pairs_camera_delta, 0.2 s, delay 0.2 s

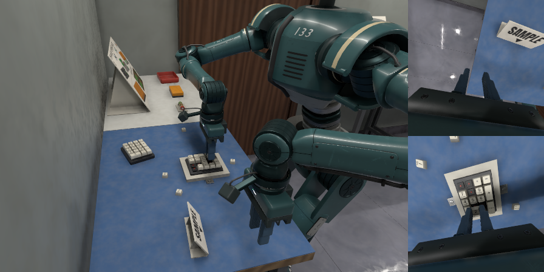R 20 57 866, -2 86 50, -25 -49 83, 17. L 111 189 544, -3 86 50, -26 -49 83, 30. Base. Camera 540, 3 -87 -50

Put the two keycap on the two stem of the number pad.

R: position x=+1 y=+1 z=-1 rotation rx=-0.7 ry=-0.6 rz=-0.3 grip=-6 | L: position x=+0 y=+0 z=+0 | base forward=+0 left=+0 turn_left=+0.0
